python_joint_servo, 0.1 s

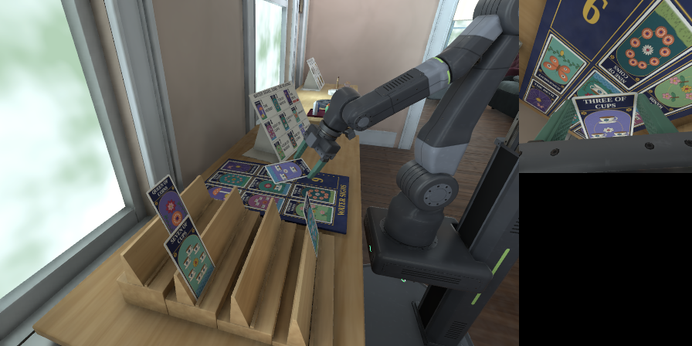R joints -15 0 121 -14 34 -17, 410 -5 104, 45 -2 -90, -59 75 -31, 80. Torso joints 289. Base. Camera 375 724 467, 21 -85 -48, -97 -24 0
arm.servo_j([-0.256, 0.004, 2.108, -0.240, 0.600, -0.296])
arm.gripper.move(0.080)
torso.move(0.289)
base.move(0.000, 0.000, 0.000)

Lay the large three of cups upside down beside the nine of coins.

arm.servo_j([-0.170, -0.017, 2.133, -0.145, 0.645, -0.145])
arm.gripper.move(0.077)
